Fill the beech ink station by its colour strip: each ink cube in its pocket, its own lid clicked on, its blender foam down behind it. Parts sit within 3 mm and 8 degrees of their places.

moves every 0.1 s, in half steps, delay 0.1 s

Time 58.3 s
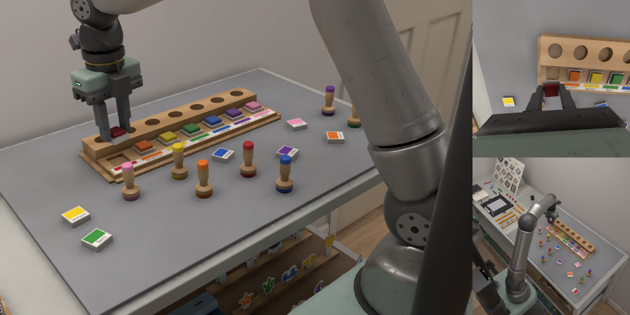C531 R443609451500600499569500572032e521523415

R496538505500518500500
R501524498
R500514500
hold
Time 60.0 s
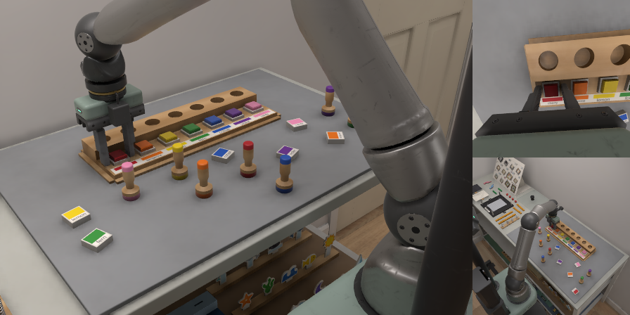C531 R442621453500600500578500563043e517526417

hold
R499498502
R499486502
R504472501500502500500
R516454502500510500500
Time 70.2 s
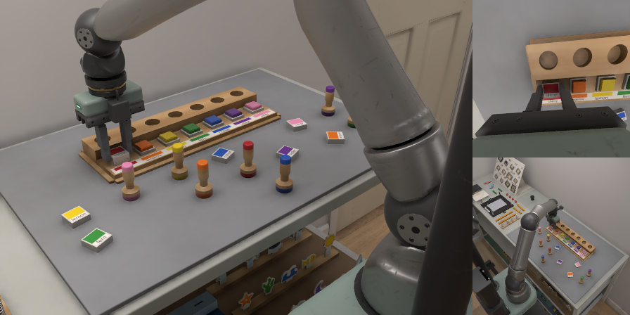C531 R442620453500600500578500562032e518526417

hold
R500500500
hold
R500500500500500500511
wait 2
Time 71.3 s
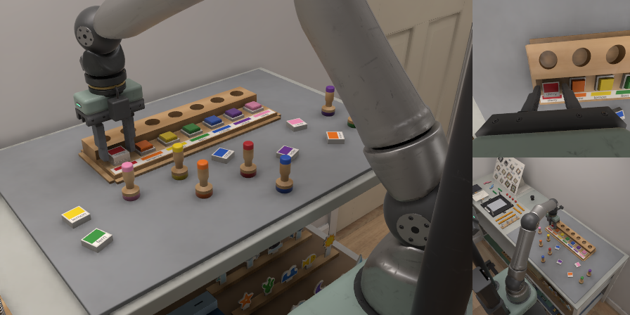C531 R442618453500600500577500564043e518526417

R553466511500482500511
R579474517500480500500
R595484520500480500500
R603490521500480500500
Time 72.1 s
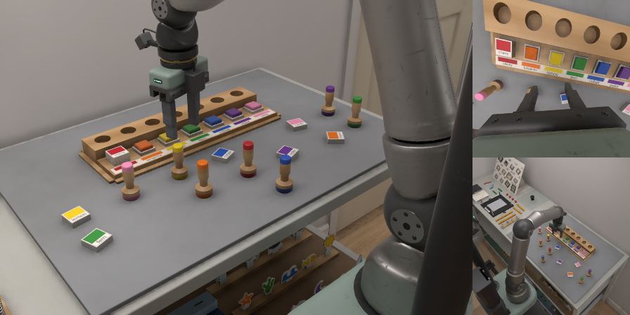C531 R476610460499600500556500583054e541514409

R603500521498480499500
R603500521501480498500
R605500522501480498500
R605500522500480500500
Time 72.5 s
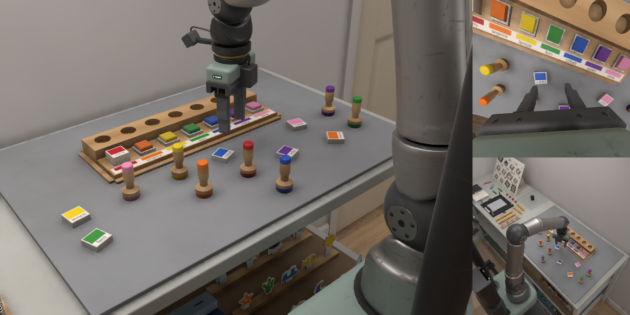C531 R499610465500600500543500590054e551511403

R603500521500480500500
R603500521501480498500
R605502522501480498500
R605506522501480498500
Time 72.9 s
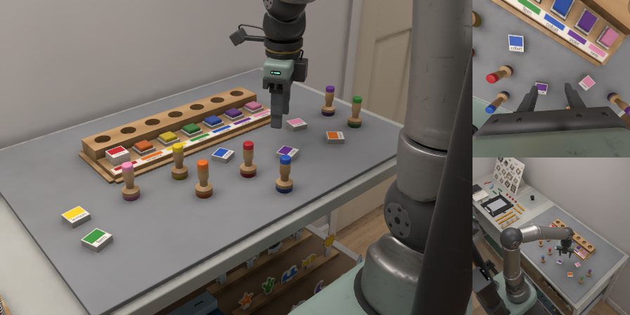C531 R522610469499600500528500596054e558510397

R601510520501482498500
R586516517500482500500
R565522514500480500500
R537528509501482498500
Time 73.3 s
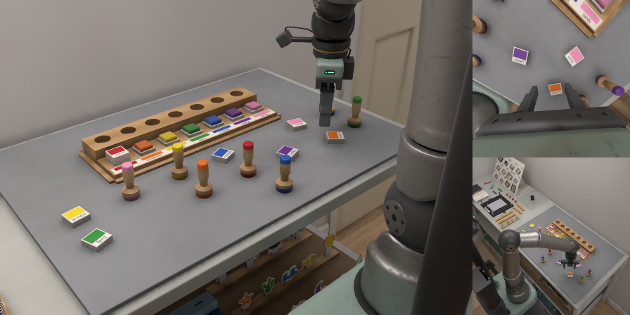C531 R544613473499600500514500599054e561510396

R512528502499486497500
R502522501
R500514500
hold
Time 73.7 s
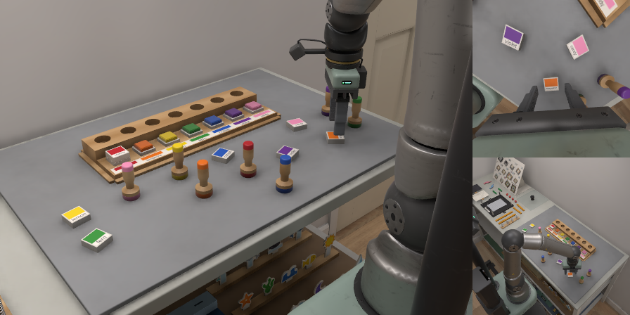C531 R549618474500600499503501600054e560510400

hold
hold
R500512500
R500524500
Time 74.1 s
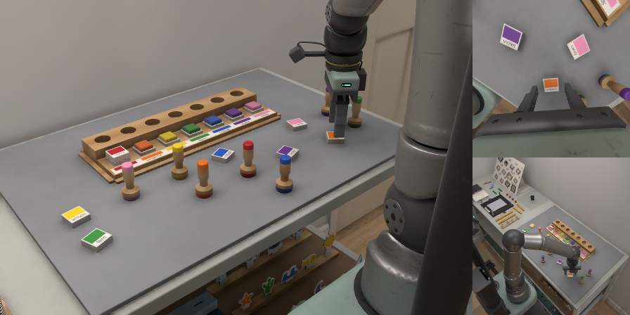C531 R548619474500600500504500600054e560510400

R501526498
R501520498
R500512500
hold
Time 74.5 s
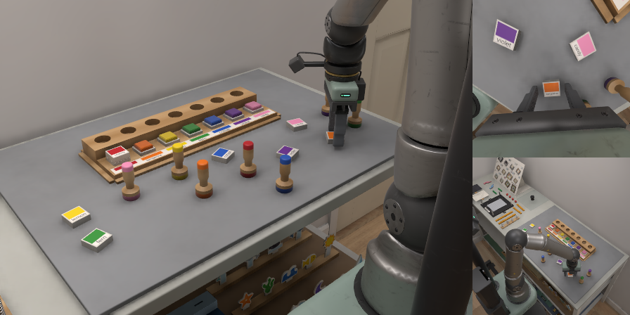C531 R549624474500600499504501600054e559511403

R500502500
R500502500502500501468
hold
hold
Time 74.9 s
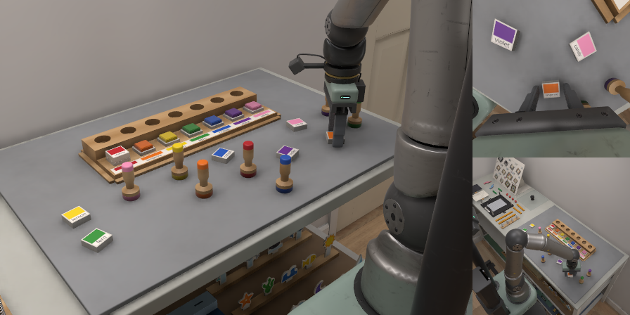C531 R548625474500600500504500600034e559511403

hold
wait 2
R500486500498506499500
R496470499498514499500
R480456497500518500500
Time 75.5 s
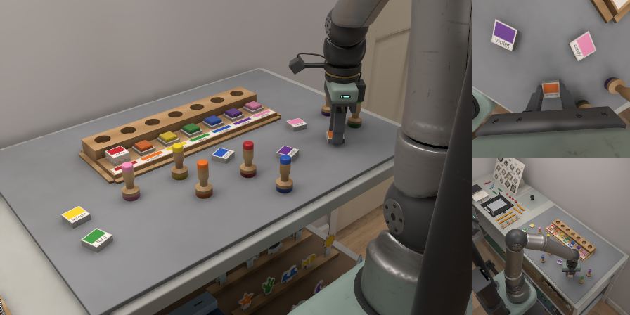C531 R549624474500600500506500600032e559511403

R457450495500520500500
R431454491500520500500
R409464488500522500500
R399478486500522500500
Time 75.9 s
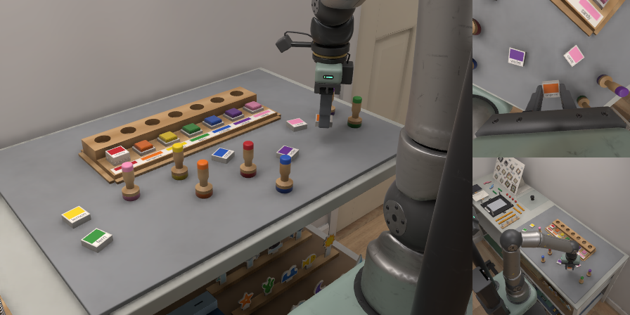C531 R539613473500600500520500598032e560510397

R394488486499522502500
R394494486499522502500
R392498486499522502500
R392500486500520500500
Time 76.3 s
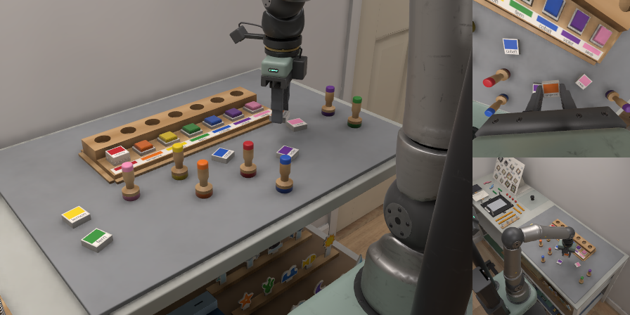C531 R517610470500600500537500593032e556510400

R394500486500520500500
R395500485499522502500
R394500486499522502500
R392500486500522500500
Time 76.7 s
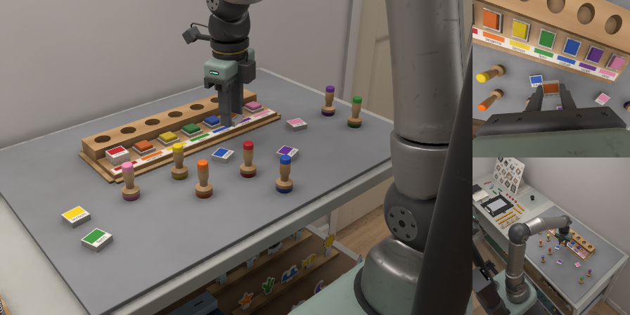C531 R493610467500600500551500586032e548513407

R394502486502522501500
R395504485501520503500
R397506485499520502500
R410508490500522500500
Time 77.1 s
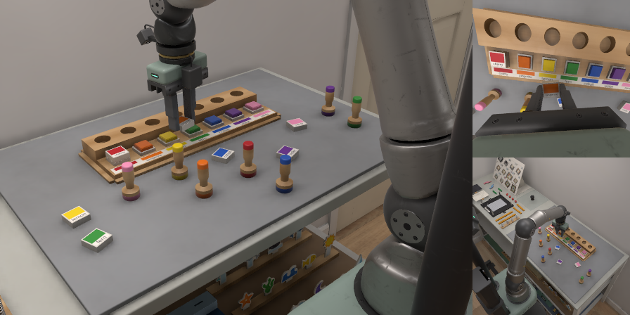C531 R469610464500600500565500576032e536517413

R429512491500522500500
R458518493501518503500
R484524498501514503500
R496520500500508500500
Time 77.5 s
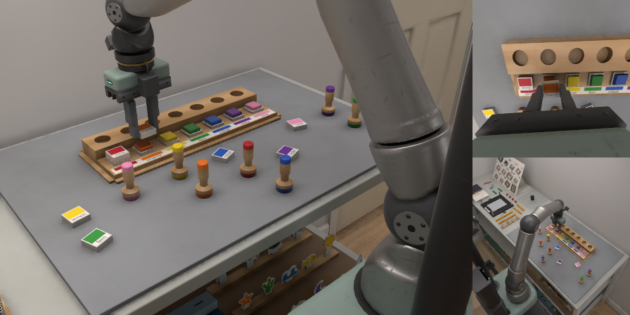C531 R454613462500600500576500565032e526522417

R500514500
R500506500
hold
hold
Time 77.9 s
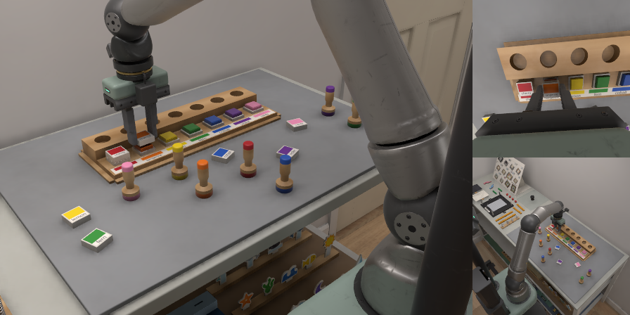C531 R453616462500600500578500562032e524523418

R502506501
R502512501
R500514500
R501514498
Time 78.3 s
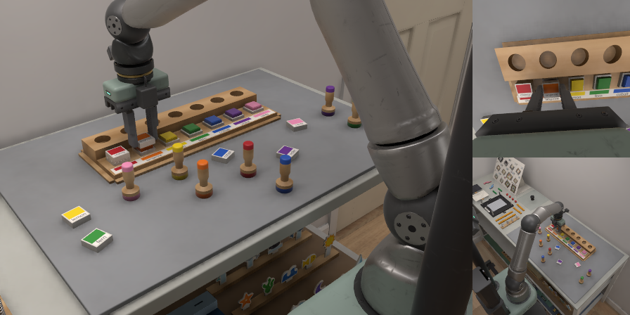C531 R453618462500600500578500562032e524523418

R501516498
R500518500
R500520500
R500524500
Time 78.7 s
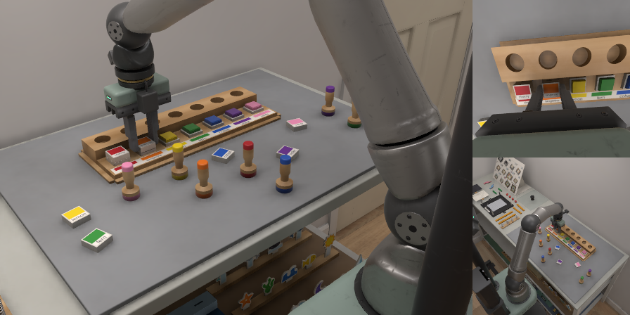C531 R453620462500600500578500562032e523523419

hold
R500520500
R500510500
R500500500
hold
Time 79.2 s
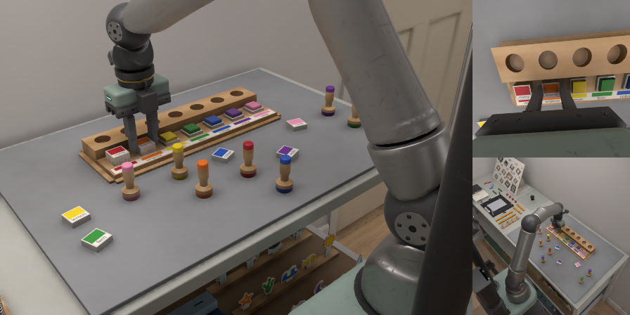C531 R453620462500600500578500562032e523524419

R500500500
hold
hold
R500500500500500500511
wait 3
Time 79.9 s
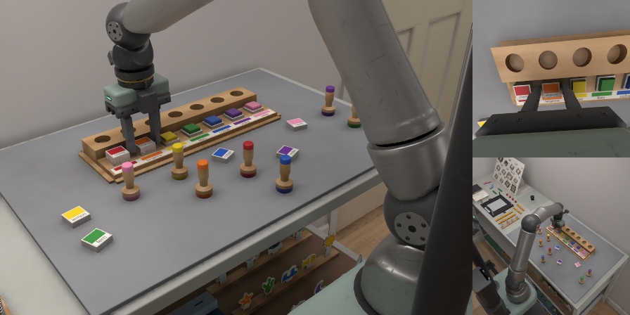C531 R453620462500600500578500563043e523524418

R500492500
R500480500500498500500
R495470490
R489462472500496500500
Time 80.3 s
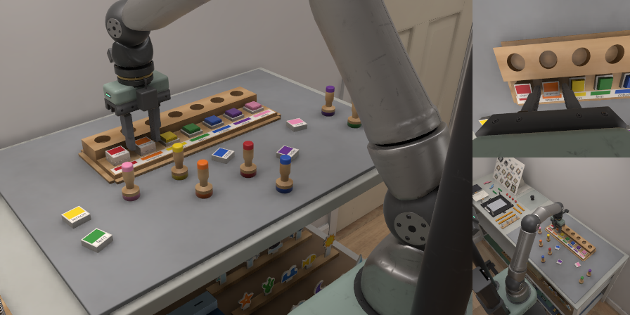C531 R453618462500600500578500563043e524523418

R480464450500494500511
R471476428
R464488414500496500500
R463496410500494500500
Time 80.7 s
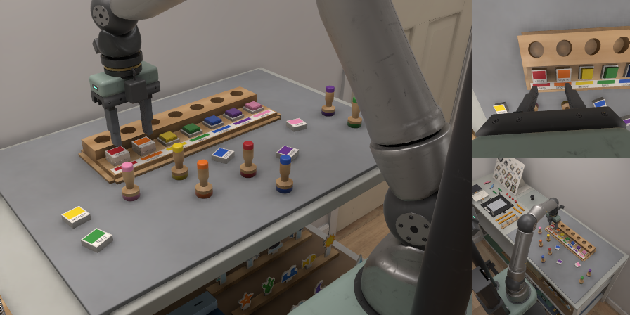C531 R449611451500600500576500565054e525521413

R465502410
R465502410500496500500
R462504411500494500500
R462508411
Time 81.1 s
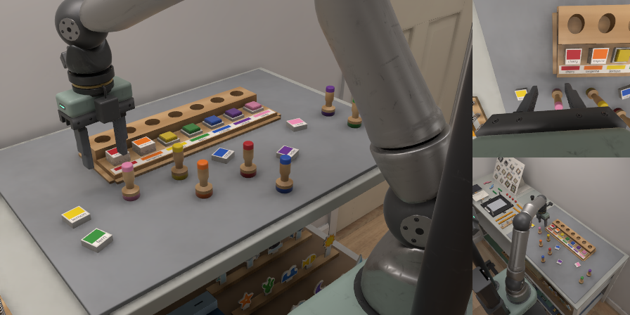C531 R441610431500600500573499568054e522520407

R468514420497496501500
R475520435499494502500
R483528460
R492530480500496500500
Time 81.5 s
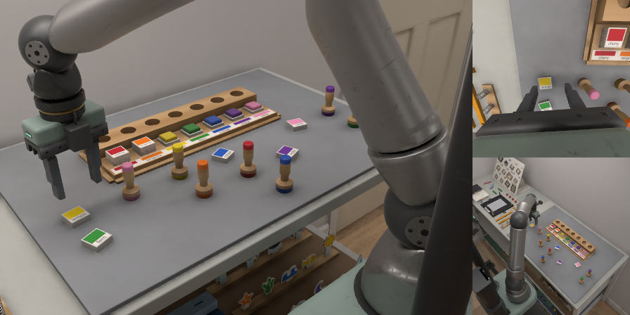C531 R434613414500600500571500571054e518522403

R499524497
R500516500
R500508500
hold
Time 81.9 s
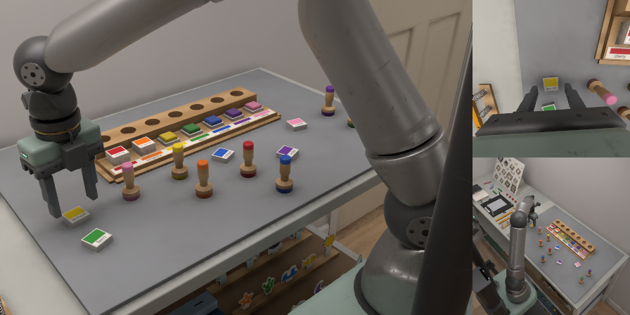C531 R433619412500600500569500572054e515523403

hold
R497514501
R497526501
R500526500
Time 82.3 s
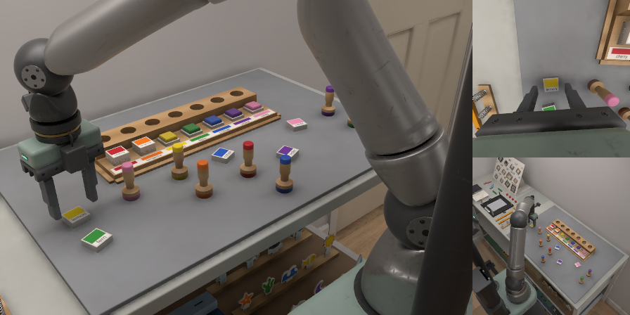C531 R433620412500600500570500572054e515524403

R501518498
R500510500
R500506500
hold
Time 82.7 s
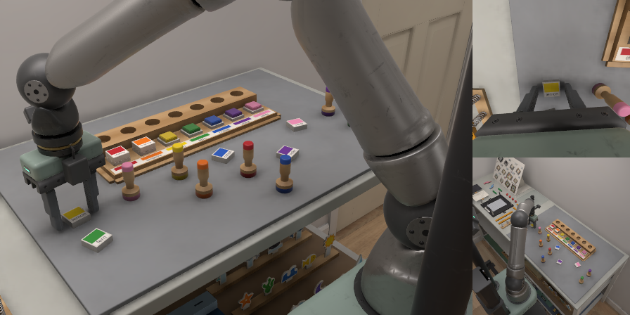C531 R433624412500600500569500572054e513525404

hold
R500500500500500500468
hold
hold
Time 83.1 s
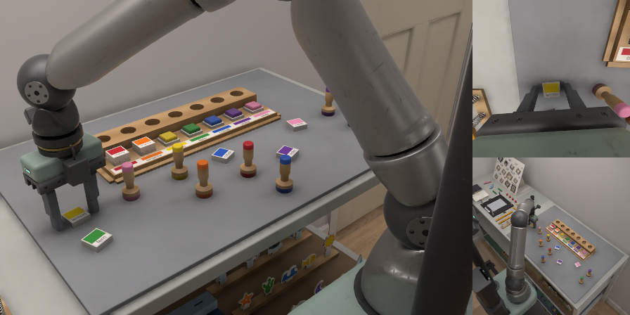C531 R433625412500600500569500572052e513525404

hold
hold
hold
R499486502
R501470503500502500500
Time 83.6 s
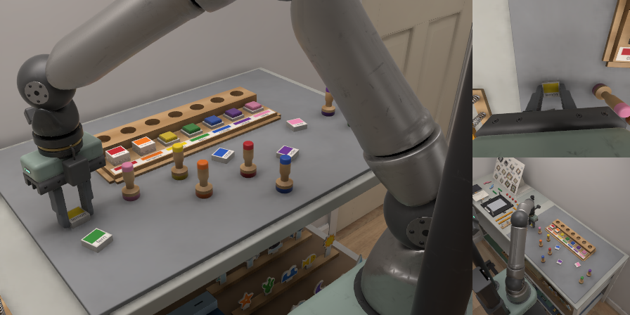C531 R433624412500600500569500572032e513525404

R507450511500504500500
R513440524500504500500
R527438548500504500500
R538444571500504500500
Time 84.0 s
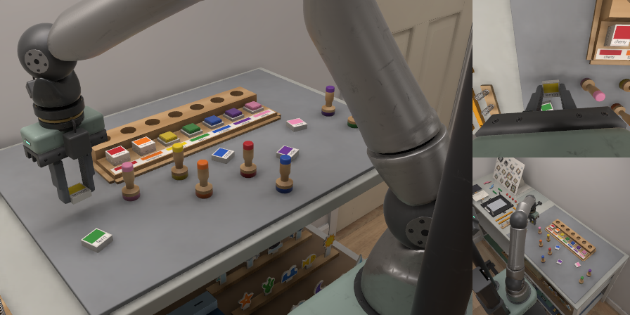C531 R435613416499600500571500570032e517522403

R545460585498504499500
R548476590499504497500
R551488593501504498500
R551496593500504500500
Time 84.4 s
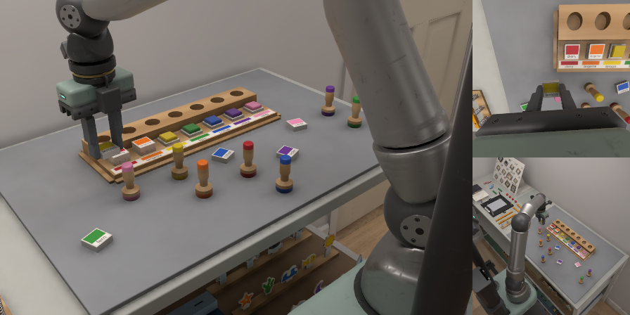C531 R445605435500600500573500568032e526519406

R550500595500504500500
R550504595502504501500
R550510595503504499500
R548516590501504498500
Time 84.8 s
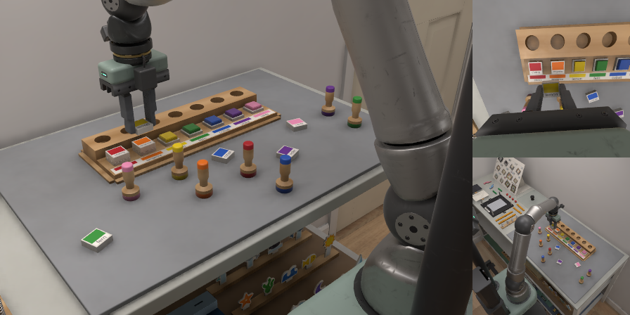C531 R456606455500600500575500566032e530518411

R539526574500504500500
R529534553500504500500
R515536529500504500500
R505532510502504501500
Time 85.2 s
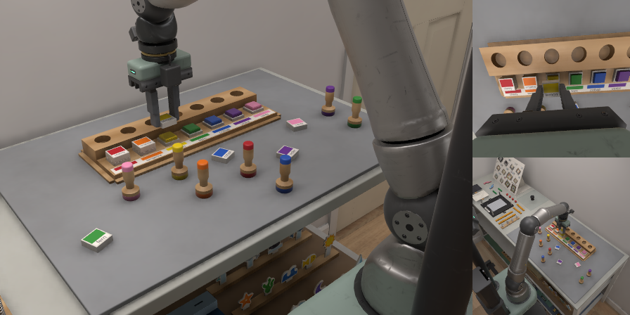C531 R464612470500600499577500563032e530520417

R502522501
R500514500
hold
hold
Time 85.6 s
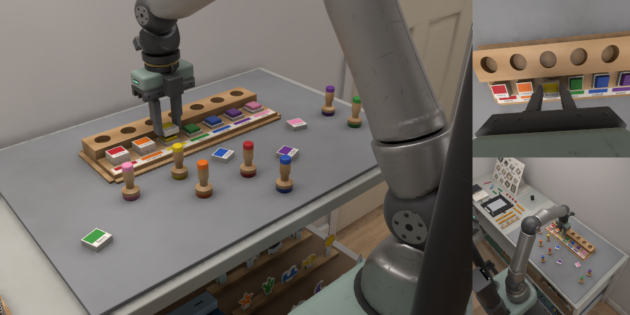C531 R464616471500600500578500562032e529521419

hold
R500506500
R501512498
R501514498
R500514500
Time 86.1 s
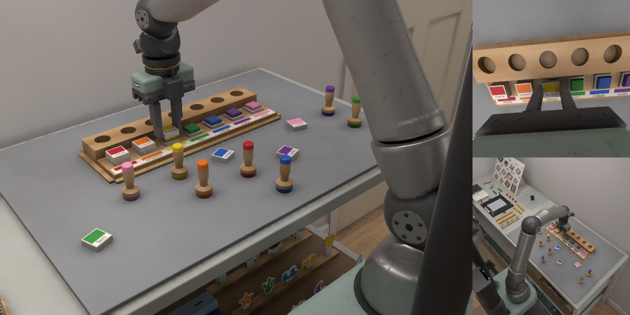C531 R464618470500600500578500562032e529521419

R500516500
R500518500
R500520500
R500524500
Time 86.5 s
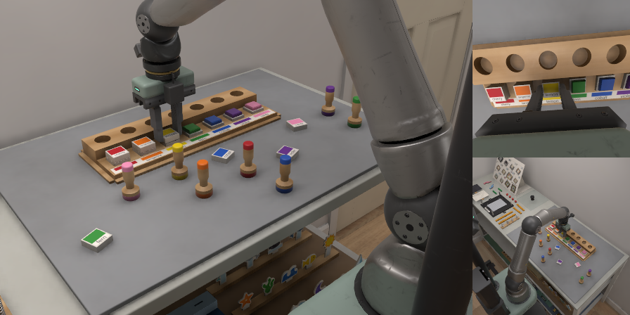C531 R464620470500600501578500562032e528522420

R500524500
R500522500
R500512500
R500502500
R500500500
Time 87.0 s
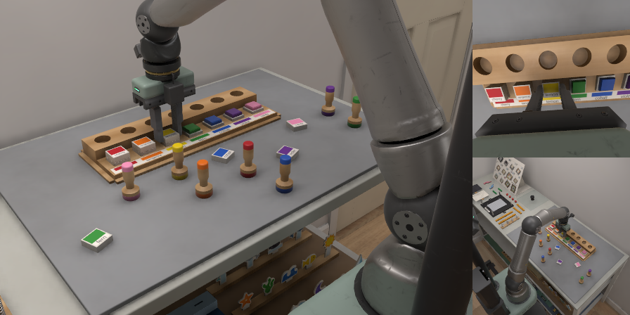C531 R464620470500600500578500562032e528522420

hold
hold
R500500500500500500511
hold
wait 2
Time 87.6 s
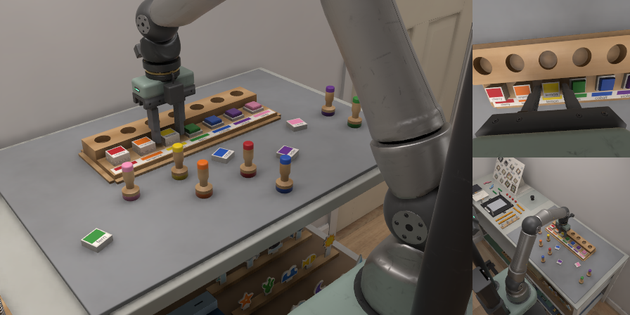C531 R464620470500600500578500562043e528522420

R500492500500498500500
R500480500500496500500
R499466491500494500500
R495454475500492500500
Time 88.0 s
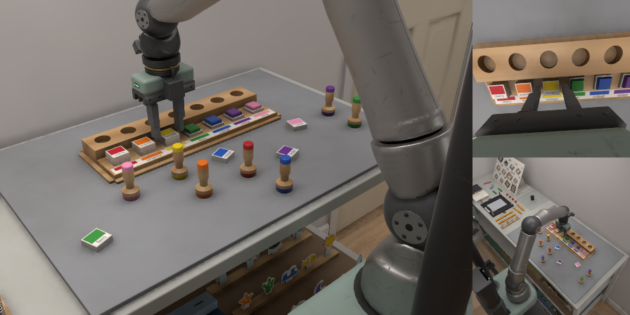C531 R464617470500600500577500564043e529521419

R486452452500490500511
R480460427498490499500
R476472410498490499500
R474482403500490500500
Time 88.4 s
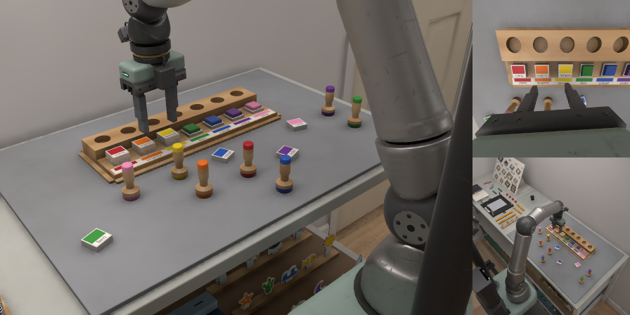C531 R461607458500600500572500569054e532518413

R473490400500492500500
R475496401500492500500
R472498402500490500500
R472500402498490499500
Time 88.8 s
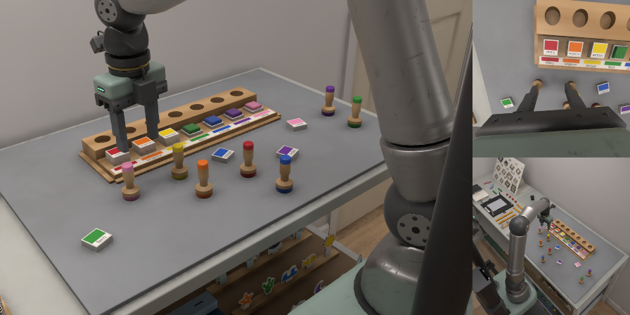C531 R455605436500600500567500574054e534515405

R473502400498490499500
R475506401500490500500
R475512401500490500500
R473520405500492500500
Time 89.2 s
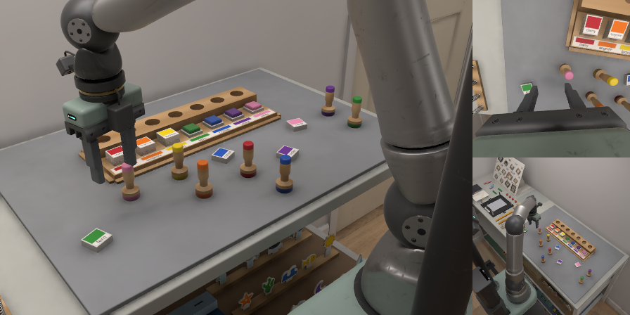C531 R449606414500600500561500579054e533515400

R477530417500492500500
R484540439498490499500
R490542464497490501500
R497538486499492502500
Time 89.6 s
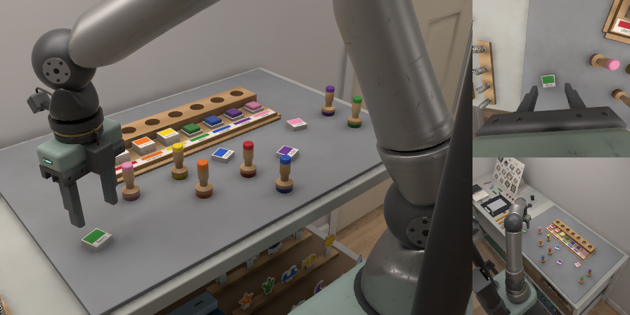C531 R445613398501600500555500583054e527517397

R501528498
R500516500500498500500
R500508500
R500504500
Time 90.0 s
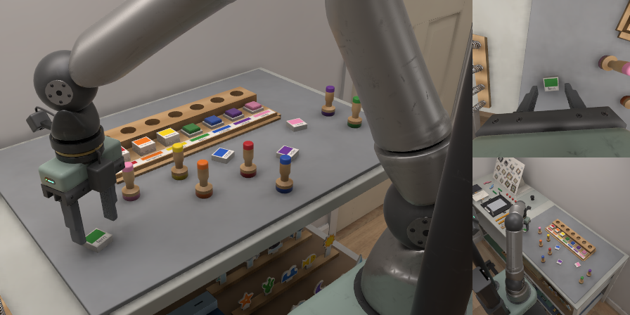C531 R445619397500600500553500585054e525518398

hold
hold
R499512502
R497524501
R499526502
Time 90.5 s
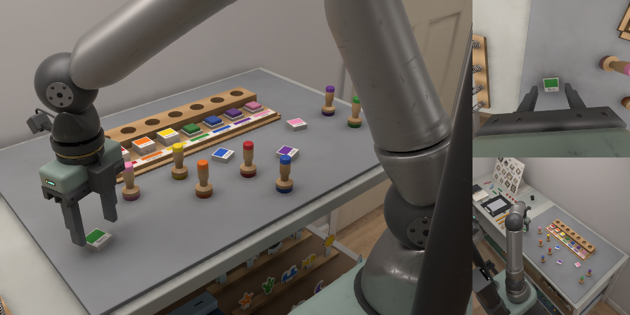C531 R445620397500600500553500585054e524518398

R500518500
R500510500
R500506500
hold
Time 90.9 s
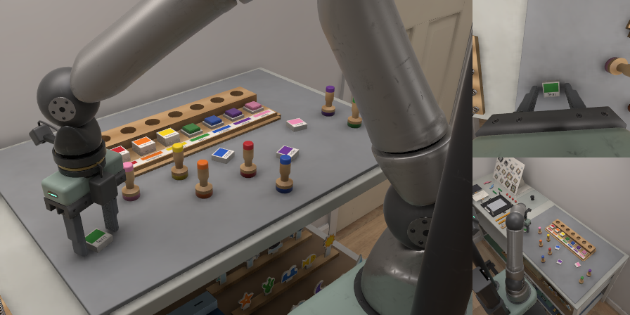C531 R444624397500600500553500585054e522519399

hold
R500500500500500500468
hold
hold
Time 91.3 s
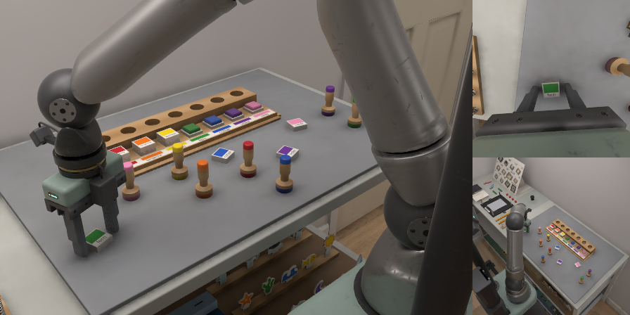C531 R444625397500600500553500585052e522519399

hold
hold
hold
R500486500500502500500
R501470503500506500500
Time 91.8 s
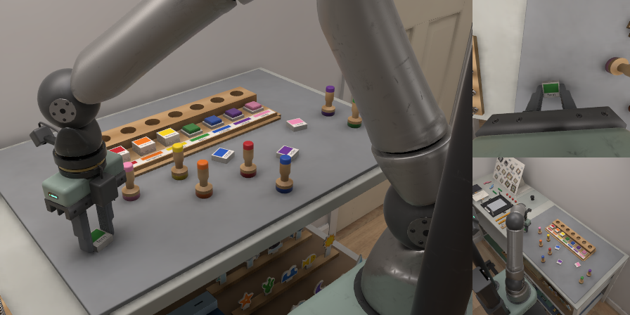C531 R444624397500600500553500585032e522519399

R505454510500508500500
R508442524500508500500
R518440549500508500500
R526446574500508500500
